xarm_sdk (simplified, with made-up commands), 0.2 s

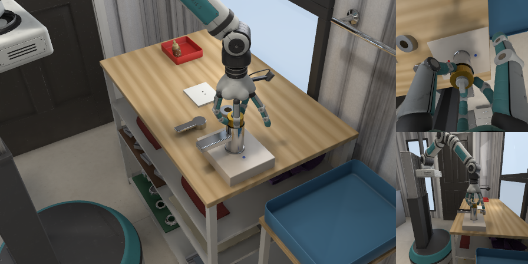R 521 -433 164, 0 0 -100, -97 -24 0, 46, tips 0 -30 145, 89 -29 145, 20 24 146, -15 27 146, -89 -29 145. Base. Camera -138 -1143 937, 45 61 -65, 78 -62 -4
arm.set_servo_cartesian([520.9, -433.3, 163.9, -179.9, -0.1, -76.4])
arm.set_gripper_position(246)
arm.move_thumb(0.0, -30.4, 145.3)
arm.move_index(89.4, -28.9, 145.4)
arm.move_middle(19.6, 24.1, 146.3)
arm.move_ring(-14.7, 27.5, 146.0)
arm.move_little(-88.7, -29.1, 145.4)
base.move(0.0, 0.0, 0.0)

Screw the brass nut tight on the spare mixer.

arm.set_servo_cartesian([520.9, -433.0, 164.4, -180.0, -0.1, -76.5])
arm.set_gripper_position(281)
arm.move_thumb(0.0, -33.9, 145.3)
arm.move_index(90.0, -29.1, 144.9)
arm.move_middle(21.0, 26.9, 146.1)
arm.move_ring(-17.8, 29.1, 146.1)
arm.move_little(-88.6, -29.2, 145.5)
